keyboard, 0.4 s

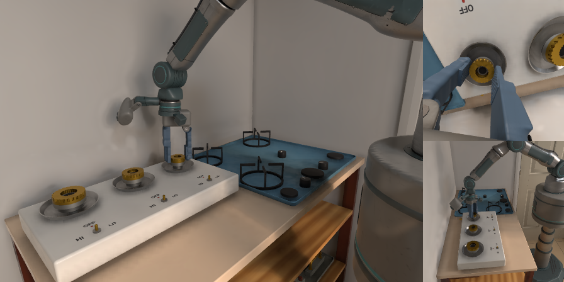R -134 286 795, -6 100 -4, -96 -7 -27, 44. Base. Camera 387, -1 28 96, 100 3 0

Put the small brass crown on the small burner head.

> f1 s1 z15
